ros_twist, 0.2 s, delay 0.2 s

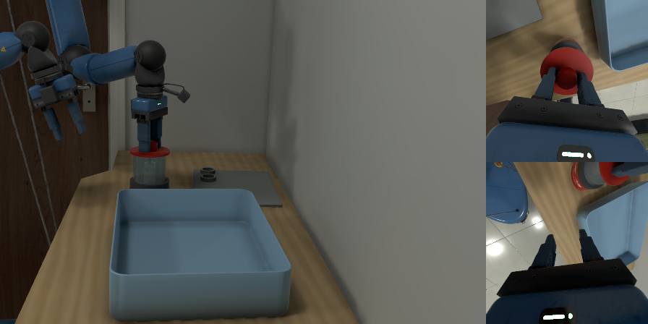R 349 -117 223, 32 12 -94, 90 27 34, 46. L 476 40 172, 0 0 -100, -7 -100 0, 43. Base. Camera 1175 -1358 561, -30 92 -26, 95 32 5

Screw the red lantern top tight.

right_twist: {linear: {x: 0.000, y: 0.000, z: 0.000}, angular: {x: 0.00, y: 0.00, z: 0.00}}
right_gripper: {position: 0.046}
left_twist: {linear: {x: 0.000, y: 0.000, z: -0.002}, angular: {x: 0.00, y: 0.00, z: 2.09}}
left_gripper: {position: 0.043}
cmd_vel: {linear: {x: 0.000, y: 0.000}, angular: {z: 0.00}}
